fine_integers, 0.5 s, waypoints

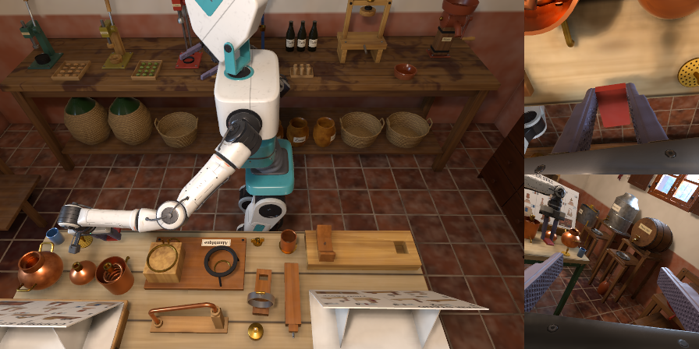R 302 -322 372, 68 73 -7, 71 -62 34, 128. L 553 363 77, -2 -30 -95, 100 5 -4, 39. Base. Camera -22 980 1113, 1 -67 -75, -100 -1 -1
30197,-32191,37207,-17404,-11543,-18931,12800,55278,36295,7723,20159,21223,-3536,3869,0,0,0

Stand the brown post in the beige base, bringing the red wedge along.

30194,-32202,37205,-17407,-11543,-18930,12800,52257,27488,13222,15355,23783,-5743,2909,0,1,3
